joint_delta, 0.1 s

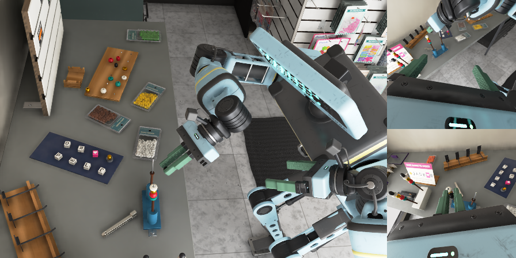R joints 142 6 -78 90 -128 86 71, 625 76 1016, 80 17 -58, 21 -98 0, 13. L joints 115 61 -15 141 103 -84 17, 378 191 1072, 60 -62 -50, -79 -53 -30, 110. Torso joints 231. Base. Camera 830 684 1832, -27 -64 -72, -95 28 11

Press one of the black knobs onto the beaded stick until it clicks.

R491493498490496479486488 L499501501500501501499500 B500500500
